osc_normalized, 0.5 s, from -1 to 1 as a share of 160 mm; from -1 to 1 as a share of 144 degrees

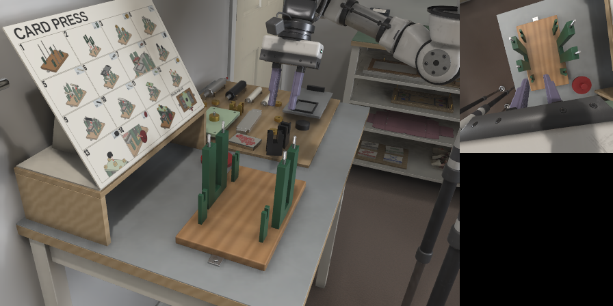R 541 313 231, 1 33 -94, 100 -2 0, 30. Base. Camera 357 1095 550, 30 -82 -48, -93 -37 4

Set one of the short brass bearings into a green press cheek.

[0.467, -0.485, -0.192, -0.030, 0.002, -0.004, 0.46, 0.000, 0.000, 0.000]
